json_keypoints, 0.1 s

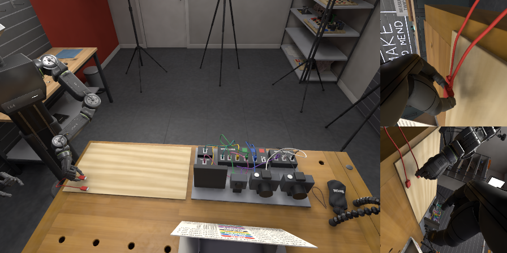R 576 -243 198, 81 33 -48, -40 92 -4, 25, tips 12 13 105, 13 66 105, 5 37 62, -8 34 55, -18 33 50. L 578 -31 40, 63 37 -68, -51 86 0, 8, tips 13 -25 104, 13 -53 105, 5 -38 53, -8 -34 48, -18 -34 44. Base. Camera 1418 -106 925, -50 54 -68, 76 65 -4
{"right": {"points": [479.0, -282.3, 255.8, 585.3, -263.6, 198.8, 567.4, -222.1, 196.9], "thumb": [12.3, 13.3, 104.5], "index": [12.7, 65.6, 105.2], "middle": [5.1, 36.7, 62.3], "ring": [-8.0, 33.7, 55.4], "little": [-17.9, 32.5, 50.0]}, "left": {"points": [502.4, -75.8, 121.9, 570.7, -19.1, 40.0, 584.8, -43.1, 39.9], "thumb": [12.5, -24.9, 104.1], "index": [13.4, -53.1, 105.2], "middle": [5.3, -37.6, 52.8], "ring": [-8.1, -34.4, 48.0], "little": [-17.9, -33.9, 43.6]}, "base": [0.0, 0.0, 0.000]}

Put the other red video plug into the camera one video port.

{"right": {"points": [504.7, -231.5, 232.5, 605.1, -209.8, 166.4, 585.1, -169.0, 165.1], "thumb": [12.4, 13.1, 104.5], "index": [12.6, 66.0, 105.2], "middle": [4.8, 36.9, 62.2], "ring": [-8.1, 33.7, 54.8], "little": [-17.3, 32.5, 49.4]}, "left": {"points": [506.1, -38.1, 138.0, 576.0, 15.6, 56.1, 586.2, -1.6, 55.9], "thumb": [14.5, -33.9, 102.1], "index": [14.3, -45.7, 103.0], "middle": [5.2, -37.6, 52.7], "ring": [-8.2, -34.5, 47.8], "little": [-17.9, -34.9, 42.6]}, "base": [0.0, -0.2, 0.000]}
